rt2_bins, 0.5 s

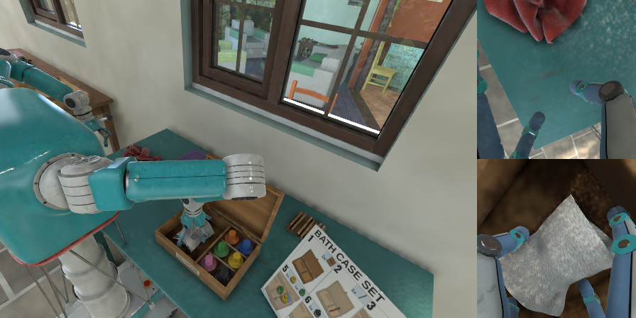R 287 -315 42, 0 1 -100, 0 100 1, 82, tips 0 -48 123, 75 0 122, 0 47 123, -84 0 118. L 297 297 138, 5 -25 -97, 49 -84 24, 45, tips 0 29 123, 96 0 108, 0 -29 124, -96 0 109. Base. Camera -80 -699 811, 67 42 -61, 59 -80 10

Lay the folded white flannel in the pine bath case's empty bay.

0 127 127 164 128 128 126 88 128 128 128 128 128 128 128 128 128 128 128 128 128 128 128 128 128 128 163 128 128 128 128 128 128 128 128 128 128 128 128 128 128 128
